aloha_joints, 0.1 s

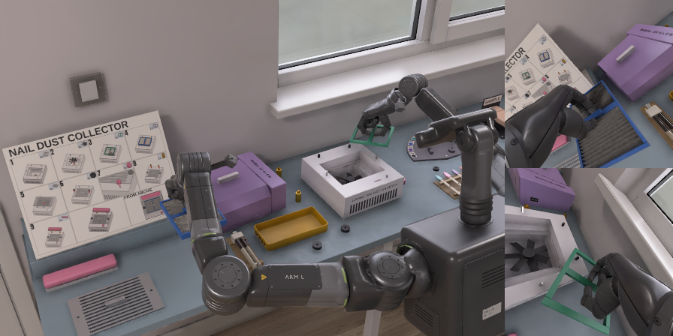R joints 94 25 -44 52 71 -81 -25, 725 -209 117, -1 0 -100, 74 68 0, 2, tips 18 34 106, 19 57 108, 6 45 64, -10 42 58, -22 41 53. L joints 118 74 -84 86 84 -73 13, 581 474 169, 0 0 -100, -100 -1 0, 6, tips 15 -36 124, 24 -58 125, 6 -57 125, -10 -40 59, -20 -38 54. Torso joints 127. Base. Camera -550 809 1099, 75 -34 -57, -43 -90 -2
[2.059, 1.285, -1.464, 1.502, 1.466, -1.273, 0.234, 0.06, 0.015, -0.036, 0.124, 0.024, -0.058, 0.125, 0.006, -0.057, 0.125, -0.010, -0.040, 0.059, -0.020, -0.038, 0.054, 1.647, 0.440, -0.772, 0.916, 1.238, -1.420, -0.431, 0.02, 0.018, 0.034, 0.106, 0.019, 0.057, 0.108, 0.006, 0.045, 0.064, -0.010, 0.042, 0.058, -0.022, 0.041, 0.053, 0.127, 0.000, 0.000, 0.000]

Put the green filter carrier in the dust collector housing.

[2.059, 1.286, -1.464, 1.503, 1.467, -1.274, 0.234, 0.00, 0.018, -0.064, 0.111, 0.021, -0.045, 0.120, 0.005, -0.044, 0.118, -0.010, -0.040, 0.059, -0.020, -0.038, 0.055, 1.686, 0.338, -0.766, 0.779, 1.290, -1.442, -0.625, 0.00, 0.018, 0.038, 0.104, 0.019, 0.054, 0.106, 0.006, 0.045, 0.064, -0.011, 0.042, 0.058, -0.021, 0.041, 0.052, 0.127, 0.000, 0.000, 0.000]
